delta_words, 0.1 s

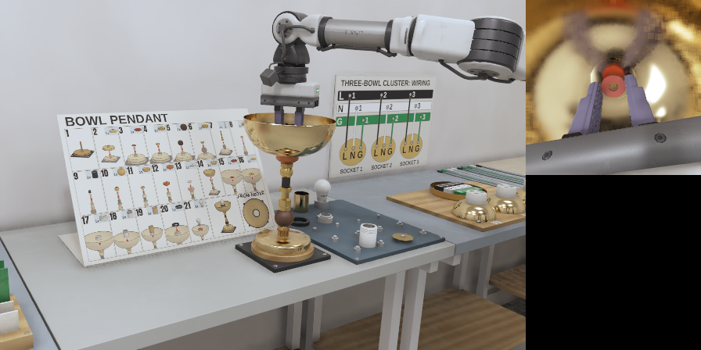R 60 185 1075, 1 100 0, -94 1 33, 27. Base. Camera 425, 1 23 97, 100 -4 0

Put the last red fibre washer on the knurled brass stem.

R down 5 tipaway 0 close 7 B500500500
